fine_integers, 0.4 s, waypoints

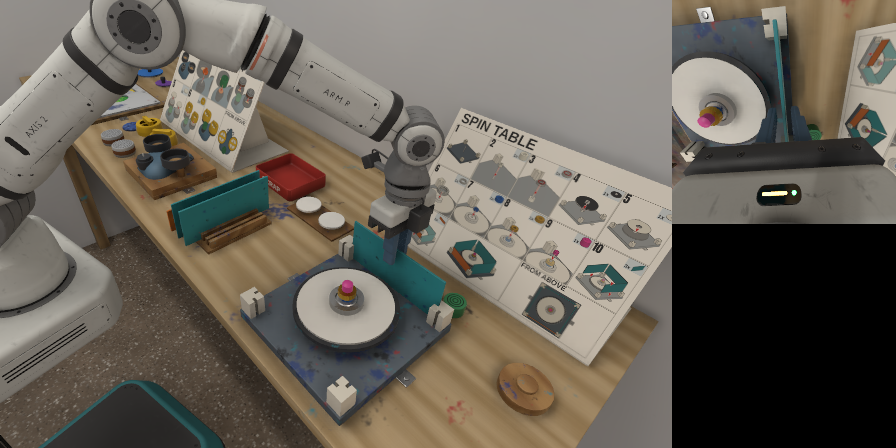R 467 -497 950, -1 0 -100, 98 -22 -1, 20. Base. Camera -61 -725 1443, 66 44 -61, 58 -81 4
46687,-49716,95012,-24462,-19588,67,2007,0,0,0

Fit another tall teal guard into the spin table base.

46725,-49723,96283,-24482,-19597,12,2007,9,-2,0
